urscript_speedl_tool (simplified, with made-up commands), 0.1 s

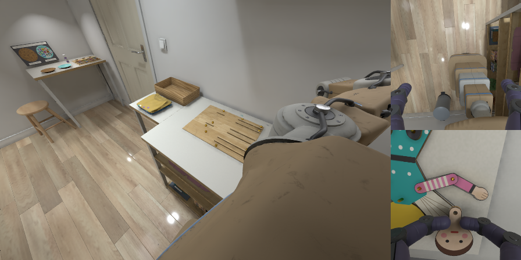R 526 535 440, 0 100 0, -84 0 54, 11, tips 0 -15 130, 0 13 131. L -375 174 42, 0 100 0, 64 0 77, 126, tips 0 75 146, 0 -74 147. Base. Head -50 45. Camera 584, 0 71 71, 100 0 0

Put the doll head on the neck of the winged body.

right: speedl(in_tool([-0.009, -0.024, -0.001, -0.03, 0.02, 0.10]), a=5)
right: rq_move(255)
right: set_thumb([0.000, 0.000, 0.000])
right: set_index([0.000, 0.000, 0.000])
left: speedl(in_tool([0.000, -0.002, 0.003, 0.00, 0.00, 0.00]), a=5)
left: rq_move(0)
left: set_thumb([0.000, 0.000, 0.000])
left: set_index([0.000, 0.000, 0.000])
set_base([0.000, 0.000, 0.00])
set_head([0.00, 0.00])
